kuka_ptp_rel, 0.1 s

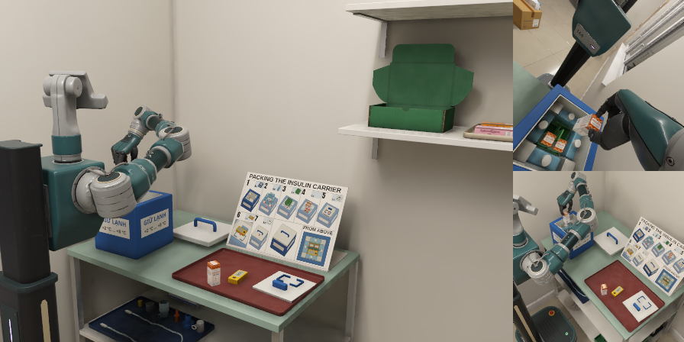R joints 105 -9 -87 55 140 -108 -109, 423 192 290, -2 10 -99, -100 -3 2, 15, tips 16 27 124, 15 68 125, 7 45 64, -10 43 57, -22 42 52. Torso joints 624. Base. Camera -716 -1089 677, 83 52 -22, 54 -84 2

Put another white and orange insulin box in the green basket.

PTP_REL {A1 -0.15, A2 -0.34, A3 -0.03, A4 -0.14, A5 -0.35, A6 0.04, A7 -0.36}
GRIP(0.0)
